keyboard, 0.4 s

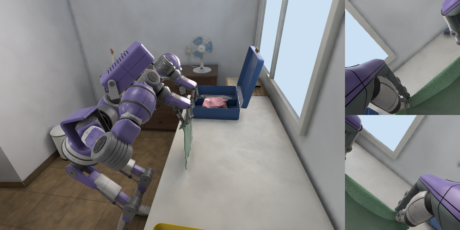R 19 429 705, 12 99 -3, 99 -12 -12, 0, tips 16 40 125, 22 53 126, 2 49 125, -13 47 121. L 57 430 875, 13 99 -3, -94 13 32, 0, tips 14 -36 125, 21 -52 126, 1 -50 125, -13 -47 122. Base. Camera 690, -4 49 87, 100 7 0

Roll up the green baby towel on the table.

B 1 1 0.0
